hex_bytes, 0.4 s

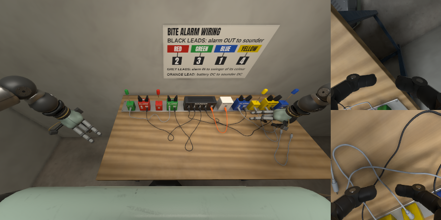R 632 585 353, 1 99 16, -88 -7 47, 24, tips 0 -22 129, 23 103 129, 0 20 130, -23 102 129. L -426 538 298, 13 99 8, -77 5 63, 25, tips 0 22 129, 23 -103 129, 0 -20 131, -23 -102 129. Base. Head 0 52. Camera 665, 0 79 62, 100 0 0

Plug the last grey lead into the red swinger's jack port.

6BC34E82D8257A7986CD9800800800800800800800800800800800800800800800800800800CDA800800800800800800800800800800800800800800800800800
